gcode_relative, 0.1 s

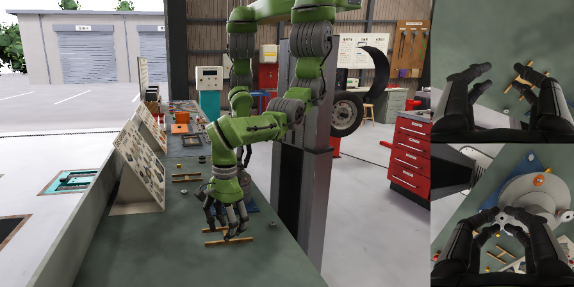R 257 48 130, 0 0 -100, 91 42 0, 7, tips 18 -11 147, 18 11 147, -18 11 146, -18 -11 147. L 514 355 99, -1 0 -100, 18 -98 0, 37, tips 19 27 146, 18 -26 147, -18 -26 147, -18 27 146. Base. Camera 863 918 519, -48 -83 -28, -87 50 -1

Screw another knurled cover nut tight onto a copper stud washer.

T1 G91 G1 X-0.7 Y-0.3 Z1.2 A-0.1 B0.0 C11.6 S9.1
T1 M100 (ring) 0.0 1.5 -0.4
T2 G91 G1 X0.0 Y0.0 Z0.0 A0.0 B0.0 C0.0 S37.5
